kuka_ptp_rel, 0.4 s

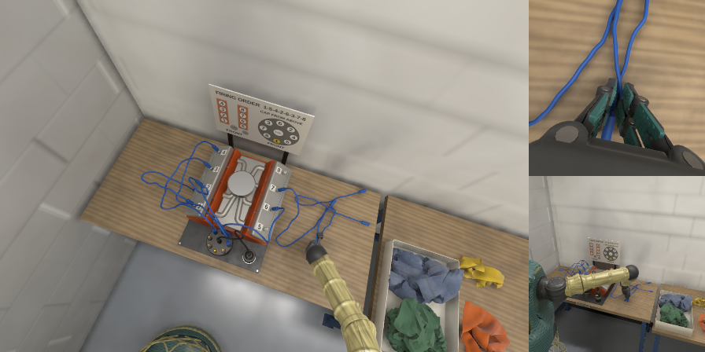R joints 96 64 39 83 72 33 66, 739 -674 34, 31 -19 -93, -50 -87 1, 13. Torso joints 819. Base. Camera 527 -365 1303, 40 -3 -91, 7 -100 6

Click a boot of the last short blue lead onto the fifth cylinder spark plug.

PTP_REL {A1 0.01, A2 0.06, A3 -0.02, A4 0.04, A5 0.04, A6 -0.06, A7 -0.05}
GRIP(55.7)
